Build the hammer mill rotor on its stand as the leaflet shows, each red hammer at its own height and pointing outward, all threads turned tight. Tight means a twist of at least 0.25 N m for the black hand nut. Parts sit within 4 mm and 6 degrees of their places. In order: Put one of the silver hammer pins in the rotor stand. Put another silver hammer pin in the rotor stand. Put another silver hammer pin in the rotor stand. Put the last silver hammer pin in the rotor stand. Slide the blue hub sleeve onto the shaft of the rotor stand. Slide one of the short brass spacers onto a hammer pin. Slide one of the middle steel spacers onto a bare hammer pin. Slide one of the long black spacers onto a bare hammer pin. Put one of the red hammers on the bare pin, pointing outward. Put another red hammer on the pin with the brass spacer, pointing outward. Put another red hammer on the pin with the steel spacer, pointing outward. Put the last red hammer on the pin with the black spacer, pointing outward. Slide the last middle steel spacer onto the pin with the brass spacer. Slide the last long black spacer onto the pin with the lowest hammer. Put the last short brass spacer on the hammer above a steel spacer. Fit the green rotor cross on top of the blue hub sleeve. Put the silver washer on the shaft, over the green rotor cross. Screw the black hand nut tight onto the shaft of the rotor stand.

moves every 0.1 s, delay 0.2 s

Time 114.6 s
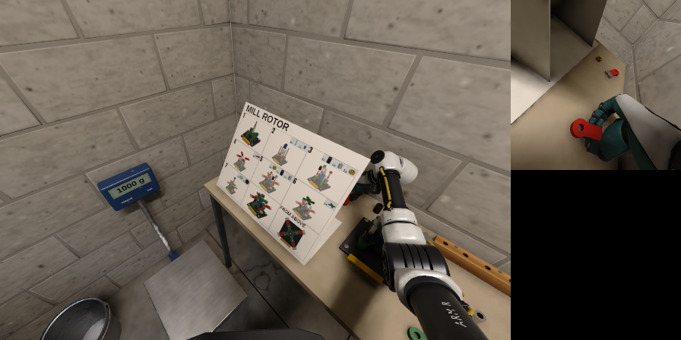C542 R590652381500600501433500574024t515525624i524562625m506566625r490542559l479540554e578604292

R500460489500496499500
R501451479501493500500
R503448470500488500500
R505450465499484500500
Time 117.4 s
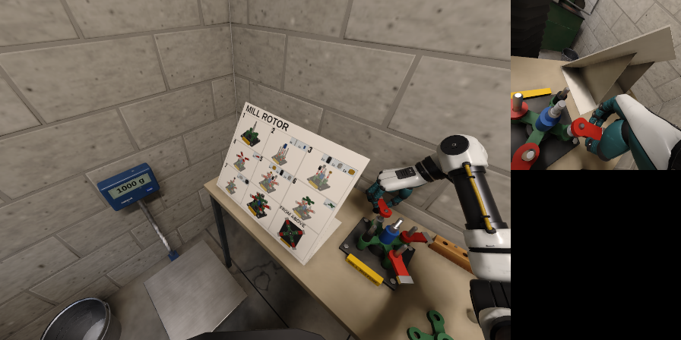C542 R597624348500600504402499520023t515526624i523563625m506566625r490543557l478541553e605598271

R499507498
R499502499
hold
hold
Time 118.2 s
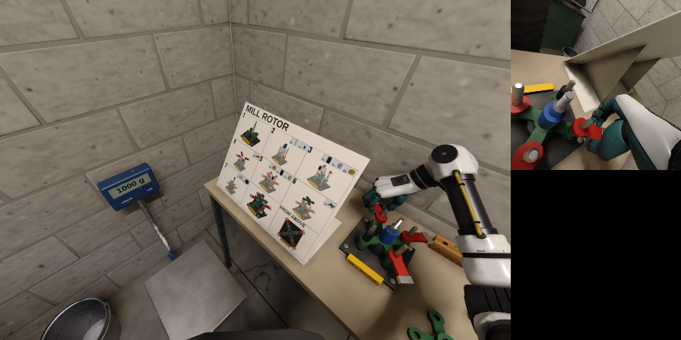C542 R597630348500600504402499520023t515526624i523563625m506566625r490543557l478541553e604601270

hold
hold
R499498499500501500500t500505499i500498500
R499495499t500502500i500499500m500499500
R499484498t500499500i500501500m500501500
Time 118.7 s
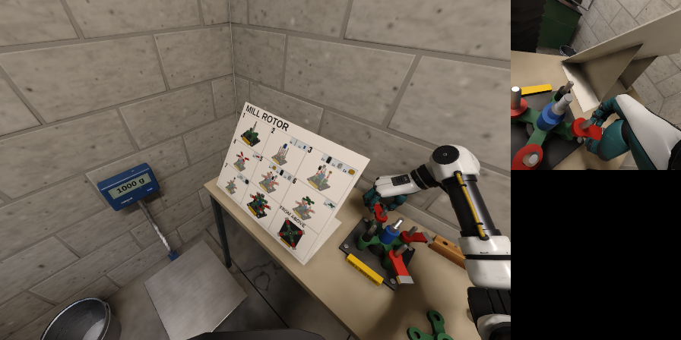C542 R597629348500600504403499523023t515526624i523563625m506566625r490543557l478541553e604600269

R499473499501500499500t500497500i500503500m500503500
R499469499t500491500i500512500m500509500r500499502l500499501
R499473499t500489500i500516500m500513500l500499504
R499483499t500491500r500497504l500499503
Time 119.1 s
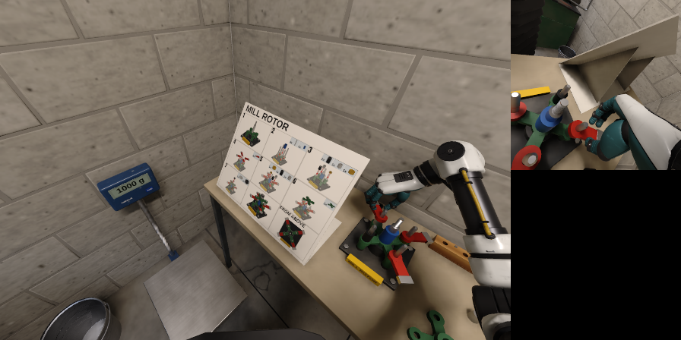C542 R597624348500600504403500524025t515525624i523564625m506567626r490543557l478541553e606598269

R499492499r500497504l500500503
hold
Rr500500502l501500502
Rr500500502
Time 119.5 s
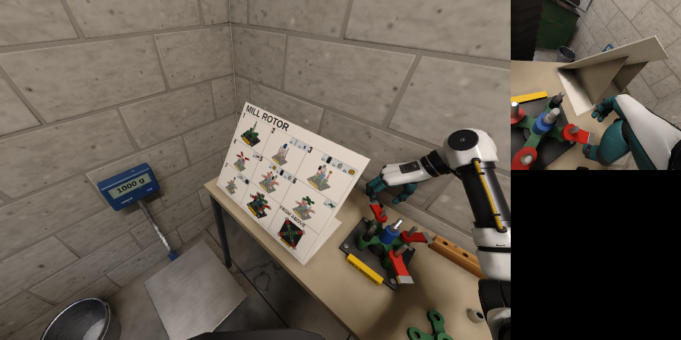C542 R597617348501600504403500524050t515515624i523579625m506579626r490540561l478540556e607596270

Rt500499500i500502500m500499499
Rt500494501i498508501m499489495
Rt500485501i495516501m499474480l500500501
Rt500478499i494522499m500467462r500501501l500499501
Rt501480498i494516498m501477458
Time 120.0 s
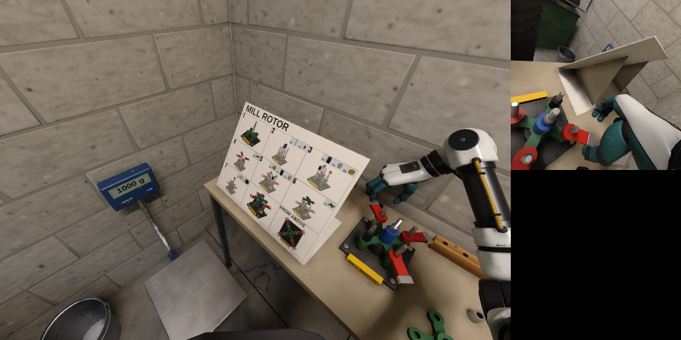C542 R597617348501600504403500524052t515513624i523582626m506577624r490539564l479540558e607596270

Ri496510497m501489470r500501501
Rr500501501l501500501
Rm500499495
hold
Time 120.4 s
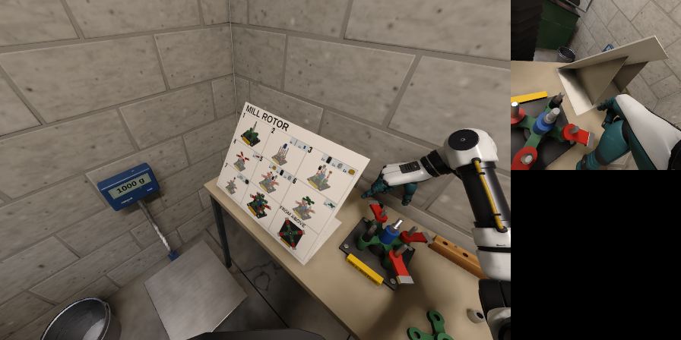C542 R597617348501600504403500524070t515489623i516604624m506544579r490540565l478539559e607596270

R499496499
R499489499e500490500
R499479499e499481500
R499471499e498474501
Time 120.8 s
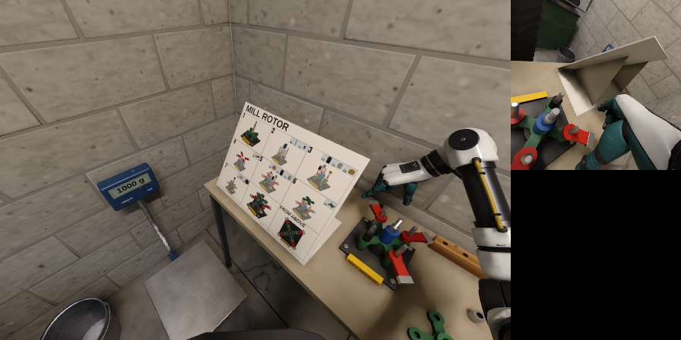C542 R597617348501600504403500524070t515488623i515602625m506543575r490540566l479540560e607596270

R498471498e498474501
R498472499e498475501
R499474499e498476501
R499480499e498479500
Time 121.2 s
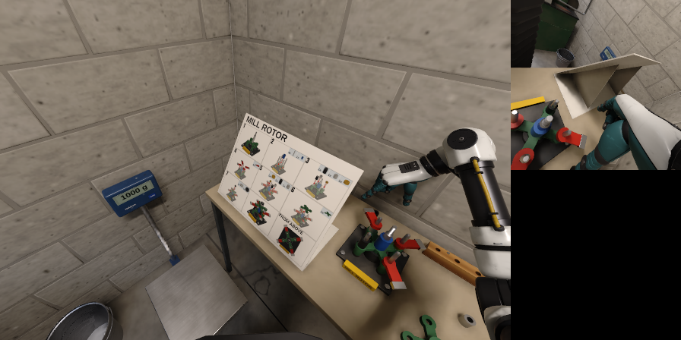C541 R597616350501600504403500524070t515488623i515602625m506543575r490540566l479540560e606597273

R499488499e498484499
R499496499
hold
hold
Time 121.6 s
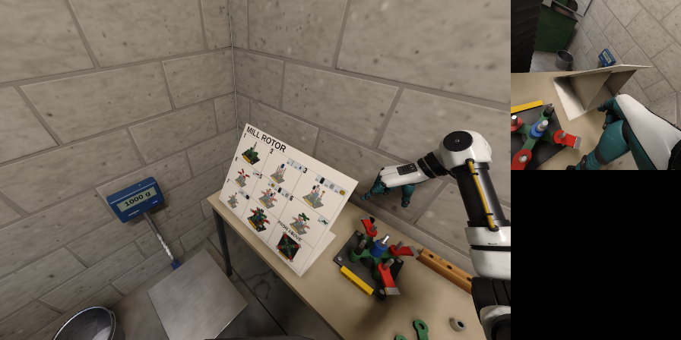C541 R597618351501600504403500524070t515488623i515602625m506543575r490540566l479540560e605597274

hold
hold
B499500501
B492497508
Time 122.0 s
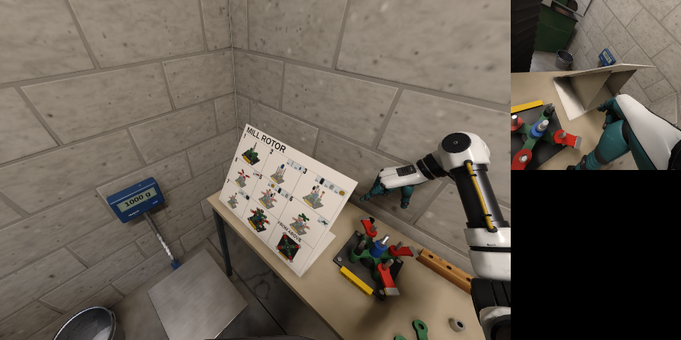C541 R597618351501600504403500524070t515488623i515602625m506543575r490540566l479540560e605597273

B481492519
B471488528
B466487532
B470489528
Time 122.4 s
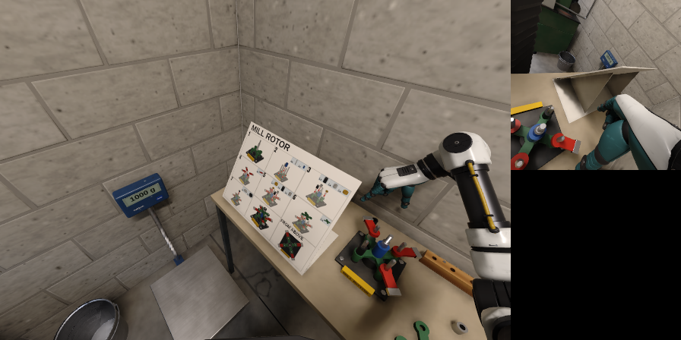C541 R597618349501600504403500524070t515488623i515602625m506543575r490540566l479540560e606597271

B479492520
hold
hold
hold
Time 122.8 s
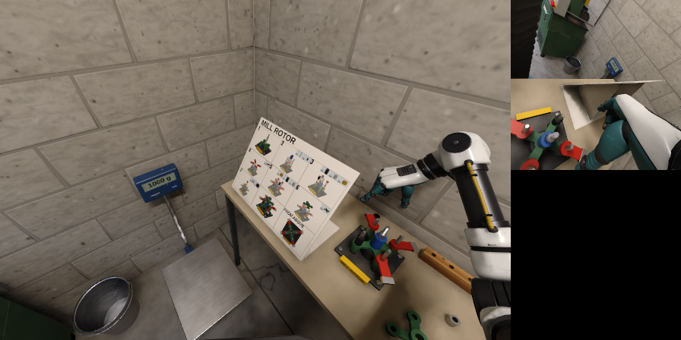C540 R596618352501600505403499524070t515488623i515602625m506543575r490540566l479540560e604597277

hold
hold
hold
hold
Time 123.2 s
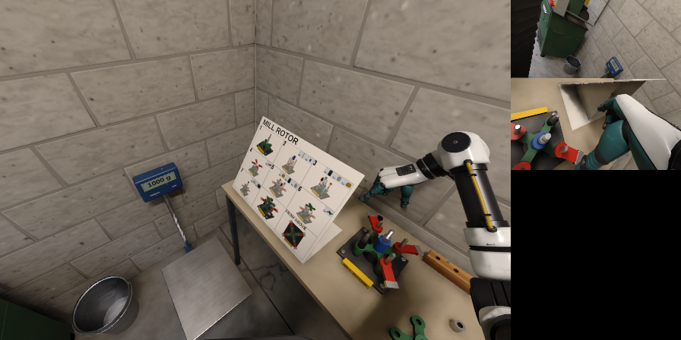C541 R597618350501600504403500524070t515488623i515602625m506543575r490540566l479540560e605597272

hold
hold
hold
hold
